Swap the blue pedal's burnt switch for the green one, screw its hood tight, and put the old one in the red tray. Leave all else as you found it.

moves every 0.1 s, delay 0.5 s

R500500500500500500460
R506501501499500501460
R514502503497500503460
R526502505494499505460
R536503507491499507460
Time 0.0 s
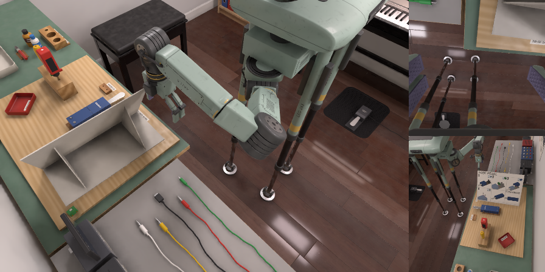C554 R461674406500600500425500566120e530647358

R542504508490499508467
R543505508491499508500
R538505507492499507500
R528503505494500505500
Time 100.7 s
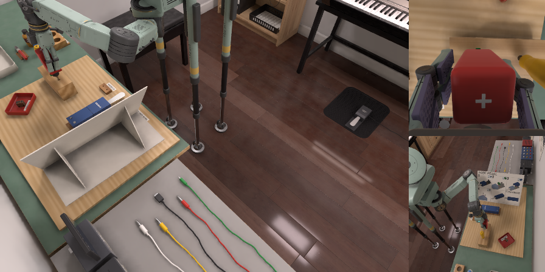C554 R336691482485598485430500571058e425648453

R526493519499501501500
R534490521
R538485514499501501500
R538481507499501501500
R531484503499501501500
R522489502
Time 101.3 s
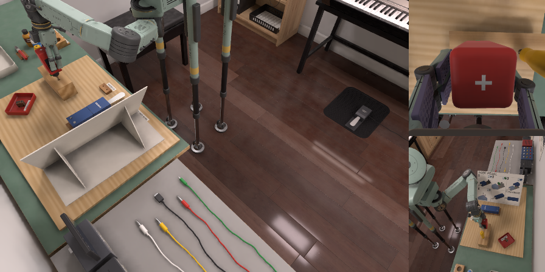C554 R339690485485598485430500571062e427648453

R512494501499500500500
hold
hold
hold
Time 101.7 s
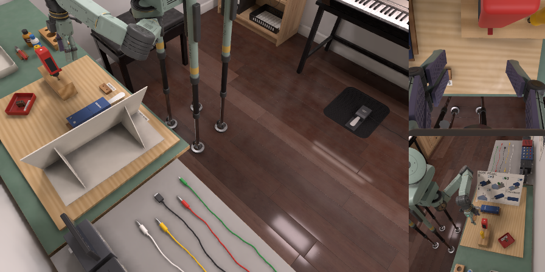C554 R355684491482597483431500572075e440646454

hold
hold
hold
hold
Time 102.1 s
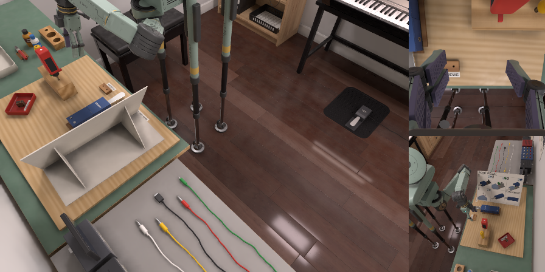C554 R361681492481596481431500573075e445646455

hold
hold
hold
hold
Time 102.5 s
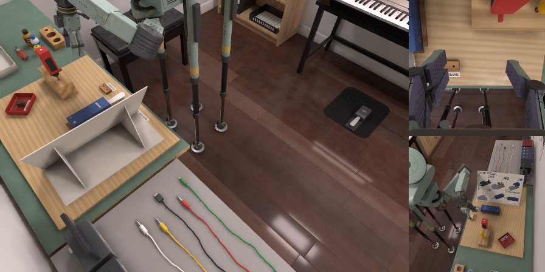C554 R361681491481596481431501573075e445646455

hold
hold
hold
hold
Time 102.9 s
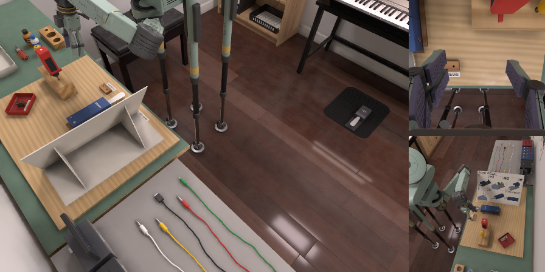C554 R361681491481596481431501573075e445646455

done
